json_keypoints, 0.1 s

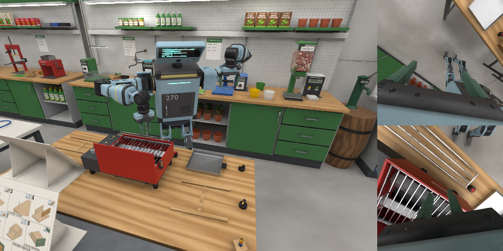R 448 -273 1054, 0 0 -100, -33 94 0, 34. L 298 314 1258, 0 0 -100, 0 -100 0, 110. Base. Camera 1495 -263 1615, -86 21 -46, 24 97 0
{"right": {"points": [448.0, -273.0, 1173.6, 457.1, -298.4, 1053.6, 438.9, -247.2, 1053.7]}, "left": {"points": [297.9, 314.3, 1377.6, 297.9, 249.2, 1257.7, 297.8, 379.2, 1257.5]}, "base": [0.0, 0.0, 0.000]}

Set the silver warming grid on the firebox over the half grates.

{"right": {"points": [397.5, -285.8, 1148.6, 413.3, -306.4, 1028.4, 380.6, -263.0, 1028.9]}, "left": {"points": [297.5, 314.0, 1378.0, 297.7, 249.0, 1258.1, 297.6, 379.0, 1258.0]}, "base": [0.1, 0.1, 0.000]}
